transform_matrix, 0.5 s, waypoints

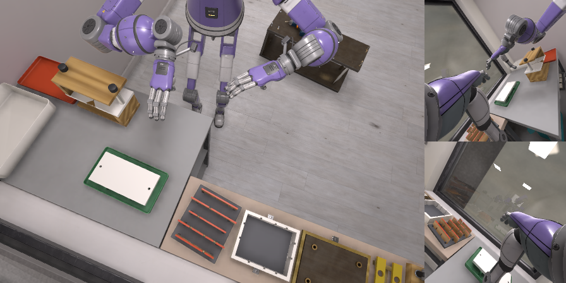R 521 -87 1072, 43 -1 -90, 90 -1 43, 96, tips 15 -37 106, 21 129 107, 4 131 108, -13 130 104. L 433 160 1072, 21 -37 -91, -45 78 -42, 96, tips 15 36 107, 21 -130 107, 4 -130 108, -13 -131 104. Base. Camera 873 82 1721, -35 -1 -94, -12 99 3
right matrix: 0.013 0.905 0.426 0.521 1.000 -0.010 -0.009 -0.087 -0.004 0.426 -0.905 1.072; gripper: 0.096; thumb: 0.015 -0.037 0.106; index: 0.021 0.129 0.107; middle: 0.004 0.131 0.108; ring: -0.013 0.130 0.104
left matrix: -0.867 -0.452 0.210 0.433 -0.499 0.785 -0.368 0.160 0.001 -0.424 -0.906 1.072; gripper: 0.096; thumb: 0.015 0.036 0.107; index: 0.021 -0.130 0.107; middle: 0.004 -0.130 0.108; ring: -0.013 -0.131 0.104
base: 0.000 0.000 0.000

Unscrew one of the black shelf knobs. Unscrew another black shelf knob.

right matrix: 0.013 0.905 0.426 0.522 1.000 -0.011 -0.008 -0.089 -0.003 0.426 -0.905 1.071; thumb: 0.015 -0.036 0.106; index: 0.021 0.129 0.108; middle: 0.004 0.130 0.109
left matrix: -0.867 -0.452 0.209 0.433 -0.498 0.786 -0.366 0.158 0.001 -0.422 -0.907 1.072; middle: 0.004 -0.131 0.108; ring: -0.013 -0.131 0.105
base: 0.008 -0.050 -0.174
